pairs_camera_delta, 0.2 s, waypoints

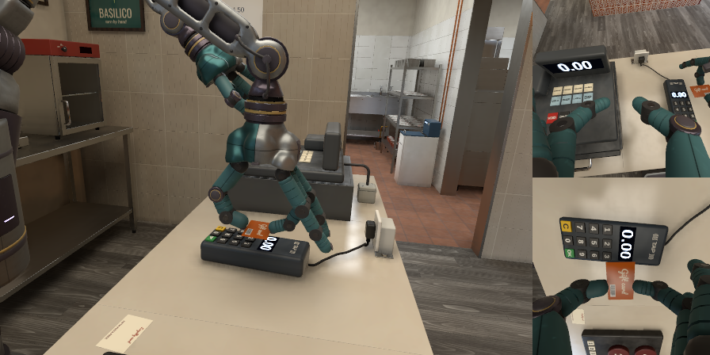R -16 111 790, -6 96 28, 98 11 -17, 44, tips 0 -39 208, 37 139 225, 0 33 211, -37 145 222. L -24 -192 1078, 67 74 4, -29 32 -90, 45, tips 0 38 232, 37 -164 207, 0 -35 234, -37 -164 206. Camera 448, 3 -96 -29

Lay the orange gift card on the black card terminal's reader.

R: position x=+39 y=+6 z=+25 rotation rx=+0.2 ry=+3.5 rz=-0.2 grip=-15 thumb thumb_x=+0 thumb_y=+2 thumb_z=-1 middle middle_x=+0 middle_y=-4 middle_z=-2 ring ring_x=+0 ring_y=+6 ring_z=-4 | L: position x=+0 y=+0 z=+0 rotation rx=+0.0 ry=+0.0 rz=+0.1 thumb thumb_x=+0 thumb_y=+0 thumb_z=+0 index index_x=+0 index_y=+0 index_z=+0 middle middle_x=+0 middle_y=+0 middle_z=+0 ring ring_x=+0 ring_y=+1 ring_z=+1
